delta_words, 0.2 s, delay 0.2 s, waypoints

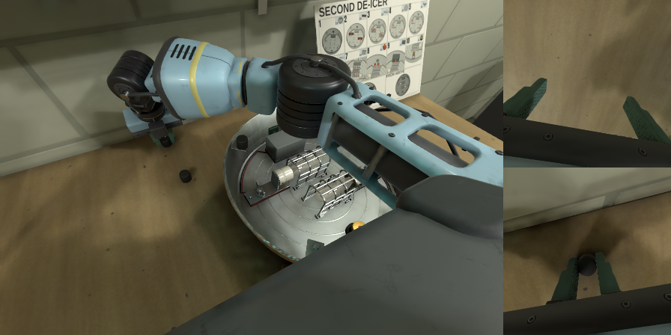R -234 395 408, -12 97 24, 90 0 43, 25. L -465 265 -58, 1 100 0, 90 -1 44, 110. Base. Head -26 52. Camera 414, 0 78 62, 100 0 0

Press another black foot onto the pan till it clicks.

R right 53 up 55 near 56 tipaway 0 close 24 L right 0 tipleft 1 B500500500 E500500
